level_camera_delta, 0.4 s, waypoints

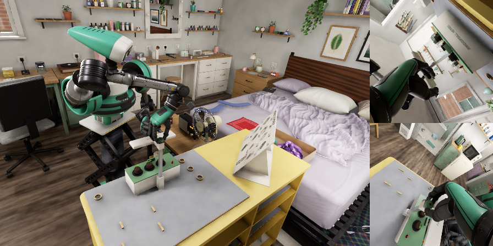R -75 492 751, 0 100 0, -83 0 -56, 17, tips 16 30 124, 25 63 126, 7 61 125, -11 43 56, -22 42 51. L -106 586 939, 86 0 -51, 51 0 86, 30, tips 15 -24 124, 23 -70 125, 6 -70 126, -10 -40 66, -21 -39 60. Base. Camera 1583, 3 48 88, 100 -6 0

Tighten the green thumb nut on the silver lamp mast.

R500499500500495500504t499497500i500503500m500503500r500500500l500500500 L500500500500500500499t500500500i500500500m500500500r500500499l500500499 B500500500
